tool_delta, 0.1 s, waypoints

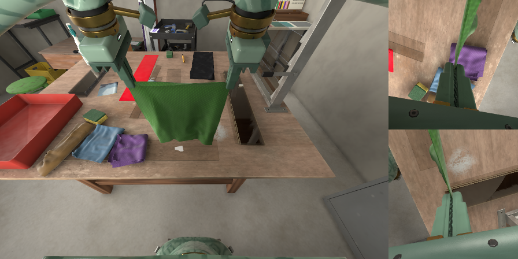R 94 186 314, 0 98 20, 0 -20 98, 2. L -165 183 315, 0 98 22, 0 22 -98, 2. Base. Head 0 50. Camera 497, 0 77 64, 100 0 0

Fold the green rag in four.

R501546507500500500498 L500457508500500499498 B500499500 E504501
